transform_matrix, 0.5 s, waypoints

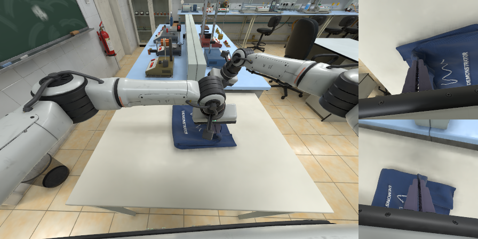R 703 -191 928, 38 29 -88, 12 -96 -27, 5. L 444 -176 929, 24 -33 -91, 24 93 -28, 3. Base. Head -3 48. Camera 149 -4 1332, 67 -4 -74, -5 -100 0
right matrix: 0.919 0.117 0.376 0.703 0.002 -0.956 0.294 -0.191 0.393 -0.269 -0.879 0.928; gripper: 0.005
left matrix: -0.939 0.240 0.244 0.444 0.152 0.931 -0.332 -0.176 -0.307 -0.275 -0.911 0.929; gripper: 0.003
base: 0.000 0.000 0.000
head: -0.054 0.838

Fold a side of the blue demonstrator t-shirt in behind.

right matrix: 0.903 0.086 0.420 0.707 -0.021 -0.970 0.243 -0.135 0.429 -0.228 -0.874 0.987; gripper: 0.003
left matrix: -0.938 0.221 0.268 0.449 0.126 0.935 -0.330 -0.119 -0.324 -0.276 -0.905 0.988
